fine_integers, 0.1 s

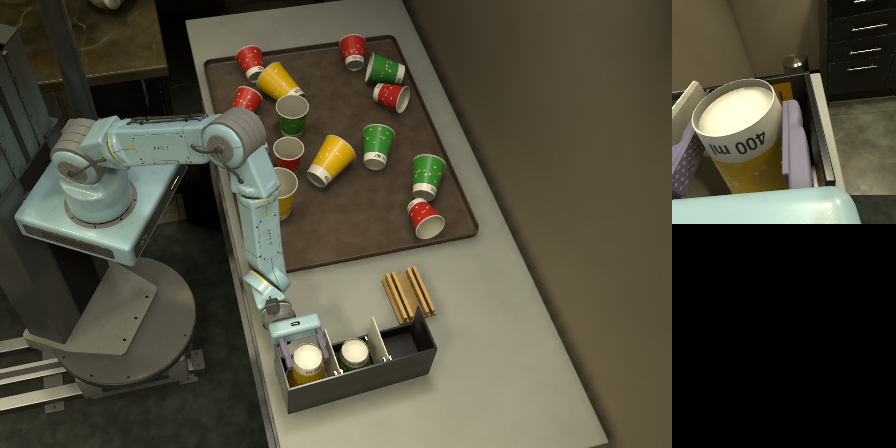R 633 -289 941, 57 -82 0, -82 -57 4, 62. Base. Camera 831 -904 2335, -12 56 -82, 96 29 5
63278,-28853,94089,16449,-8217,16115,6154,0,0,0

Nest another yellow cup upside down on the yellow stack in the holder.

63229,-28864,94491,16458,-8199,16101,6456,5,4,2
